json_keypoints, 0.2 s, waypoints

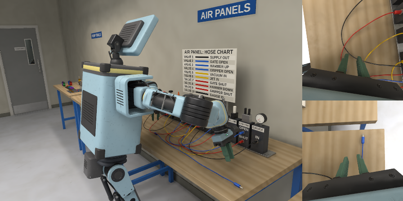R 320 -518 944, 7 -36 -93, -98 -21 1, 26. L 359 162 951, 14 36 -92, 94 -34 1, 26. Base. Camera -471 -1133 1471, 51 82 -24, 84 -54 -5
{"right": {"points": [311.9, -474.6, 1055.6, 342.1, -513.3, 943.8, 297.4, -522.8, 944.3]}, "left": {"points": [342.5, 119.4, 1061.9, 380.6, 154.6, 951.4, 337.7, 170.2, 951.0]}, "base": [0.0, 0.0, 0.000]}

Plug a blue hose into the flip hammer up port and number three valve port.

{"right": {"points": [298.8, -519.8, 1043.2, 324.0, -562.9, 931.7, 278.5, -566.9, 932.3]}, "left": {"points": [332.9, 103.6, 1048.4, 366.8, 142.0, 937.5, 322.5, 152.7, 937.0]}, "base": [0.1, 0.0, 0.000]}
